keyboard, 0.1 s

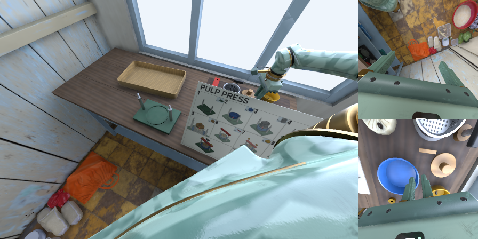R 417 470 441, 0 100 -1, 6 0 100, 17. L -599 226 -123, 0 100 0, -88 0 -47, 110. Base. Head -28 58. Camera 556, 0 85 53, 100 0 0

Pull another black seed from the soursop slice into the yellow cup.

R> a26 r1 s10
